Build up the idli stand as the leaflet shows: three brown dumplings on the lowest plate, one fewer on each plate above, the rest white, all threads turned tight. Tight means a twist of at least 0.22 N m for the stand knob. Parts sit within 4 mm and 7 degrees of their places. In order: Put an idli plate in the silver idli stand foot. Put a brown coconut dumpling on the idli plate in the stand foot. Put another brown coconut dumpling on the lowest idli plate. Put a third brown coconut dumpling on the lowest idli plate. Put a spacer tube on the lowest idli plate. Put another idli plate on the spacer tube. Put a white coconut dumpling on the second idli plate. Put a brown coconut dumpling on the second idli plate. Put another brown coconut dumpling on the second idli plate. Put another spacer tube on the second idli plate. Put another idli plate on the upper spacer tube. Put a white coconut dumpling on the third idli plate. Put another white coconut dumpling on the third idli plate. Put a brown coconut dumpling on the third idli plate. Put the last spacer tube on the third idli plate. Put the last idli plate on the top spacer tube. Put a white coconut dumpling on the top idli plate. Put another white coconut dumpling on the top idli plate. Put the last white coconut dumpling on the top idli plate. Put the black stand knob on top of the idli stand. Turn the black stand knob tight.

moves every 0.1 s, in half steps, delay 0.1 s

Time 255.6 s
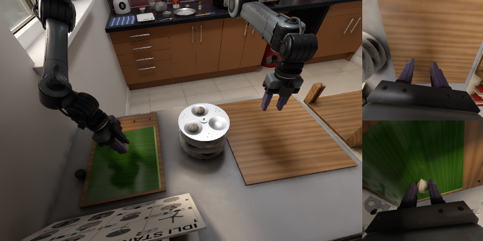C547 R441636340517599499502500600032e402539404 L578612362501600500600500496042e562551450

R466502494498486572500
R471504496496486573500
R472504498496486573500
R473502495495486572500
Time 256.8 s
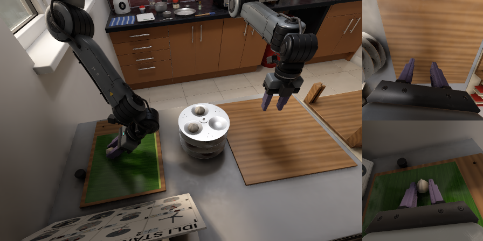C547 R428639337423562486482500598032e423540382 L578612362501600500600500496042e562551450

hold
R500504500
R500508500
R500510500
R500510500500500500522
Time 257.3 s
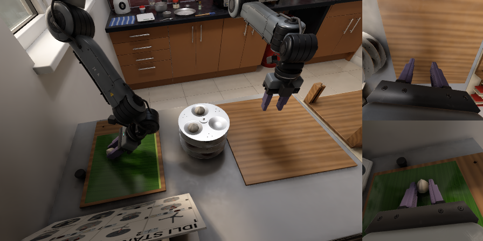C547 R428640337423562486482500598032e424541382 L578612362500600500600500496042e562551450

hold
hold
hold
hold
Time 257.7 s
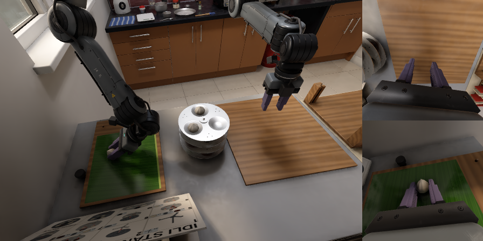C547 R428641337423562486482500598038e424541381 L578612362500600500600500496042e562551450

hold
R500498500
R500490500
R500480500
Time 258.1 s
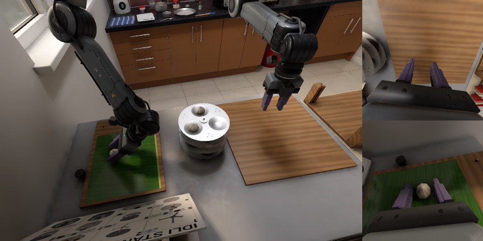C547 R428640337423562486482500598054e423541382 L578612362500600500600500496042e562551450

R501466502502508495500
R503458505501520488500
R499472507501540479500
R500494509500556469500
